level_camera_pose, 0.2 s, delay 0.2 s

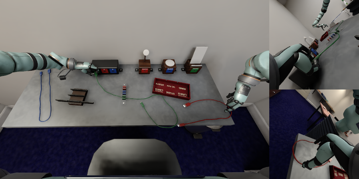R 446 462 193, 0 100 0, -51 0 -86, 49, tips 13 -3 104, 13 81 105, 5 36 63. L -228 483 393, 51 86 3, -86 51 -9, 1, tips 17 -32 88, 14 -53 93, 5 -38 52. Base. Head 0 50. Camera 514, 0 86 51, 100 0 0
R612615298500600500449500414049t500500500i500500500m500500500 L443621348551586503414551491001t500500500i500500500m500500500 B500500500 E500500

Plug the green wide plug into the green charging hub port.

Rt501500501 L443622343544590504411544488000t501484491i506522482
